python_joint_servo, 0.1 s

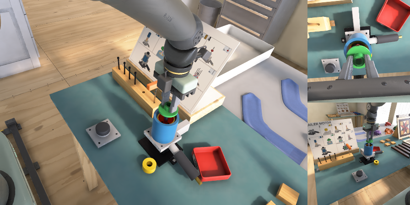R joints 34 28 36 104 -20 54 10, 533 -58 1038, 0 0 -100, 0 -100 0, 25. Torso joints 575. Camera 200 -342 1474, 49 51 -71, 78 -62 9
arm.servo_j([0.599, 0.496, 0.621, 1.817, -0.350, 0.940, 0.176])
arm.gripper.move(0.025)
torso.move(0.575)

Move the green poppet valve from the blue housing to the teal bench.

arm.servo_j([0.657, 0.462, 0.623, 1.846, -0.328, 0.939, 0.115])
arm.gripper.move(0.000)
